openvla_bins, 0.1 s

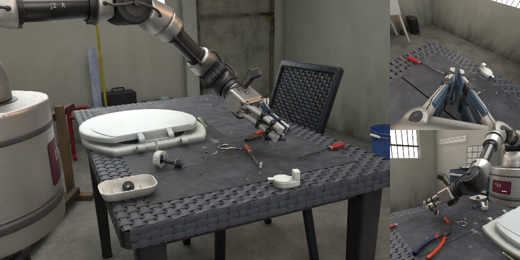R 212 0 1011, 62 63 -47, -72 21 -66, 7. Camera 356, -5 -96 -27

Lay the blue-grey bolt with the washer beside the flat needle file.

138 126 137 126 116 123 1
